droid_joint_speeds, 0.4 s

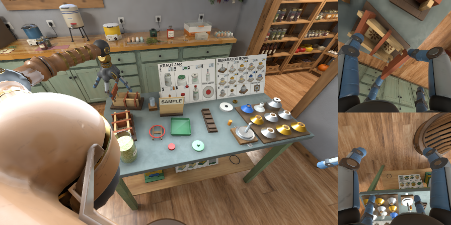R joints 62 78 -67 117 89 -115 -38, 584 -343 231, 0 0 -100, 0 100 0, 195, tips 0 -110 179, 109 0 179, 0 109 179, -109 0 179. L joints 95 93 -92 87 85 -84 26, 498 833 144, 4 15 -99, -82 -55 -12, 105, tips 0 62 178, 116 0 177, 0 -63 179, -127 0 173. Torso joints 297. Base. Head 37 44. Camera 101 52 685, 57 44 -70, 61 -79 0

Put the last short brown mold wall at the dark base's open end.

[-0.01, 0.02, 0.02, -0.01, 0.02, -0.01, 0.01, 0.00, 0.000, 0.000, 0.000, 0.000, 0.000, 0.000, 0.000, 0.000, 0.000, 0.000, 0.000, 0.000, -0.01, 0.02, -0.03, -0.01, 0.02, 0.03, 0.00, 0.54, 0.000, 0.000, 0.000, 0.000, 0.000, 0.000, 0.000, 0.000, 0.000, 0.000, 0.000, 0.000, -0.014, 0.000, 0.000, 0.000, 0.00, 0.00]
